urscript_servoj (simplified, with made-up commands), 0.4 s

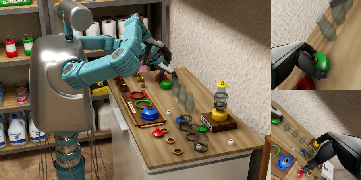R joints 135 51 -91 120 90 -89 69, 446 -193 347, 0 0 -100, 100 0 0, 96, tips 15 -12 123, 21 106 124, 4 106 125. L joints 80 35 -80 75 66 -50 18, 639 173 48, 0 0 -100, -90 44 0, 73, tips 15 2 124, 21 -86 125, 4 -87 125. Torso joints 295. Base. Camera -38 -1675 957, 22 87 -44, 97 -26 -2
right: servoj([2.3547, 0.8959, -1.5962, 2.1020, 1.5623, -1.5500, 1.2080])
right: rq_move(0)
right: set_thumb([0.015, -0.012, 0.123])
right: set_index([0.021, 0.106, 0.124])
right: set_middle([0.004, 0.106, 0.125])
left: servoj([1.4029, 0.6074, -1.4045, 1.3165, 1.1476, -0.8784, 0.3100])
left: rq_move(61)
left: set_thumb([0.015, 0.002, 0.124])
left: set_index([0.021, -0.086, 0.125])
left: set_middle([0.004, -0.087, 0.125])
set_torso([0.295])
set_base([0.000, 0.000, 0.0000])

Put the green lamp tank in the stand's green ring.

right: servoj([2.3551, 0.8969, -1.5959, 2.1034, 1.5627, -1.5503, 1.2084])
left: servoj([1.4359, 0.6299, -1.3959, 1.4448, 1.1060, -0.9557, 0.4181])
left: rq_move(110)
left: set_thumb([0.016, -0.019, 0.125])
left: set_index([0.021, -0.073, 0.124])
left: set_middle([0.004, -0.080, 0.124])
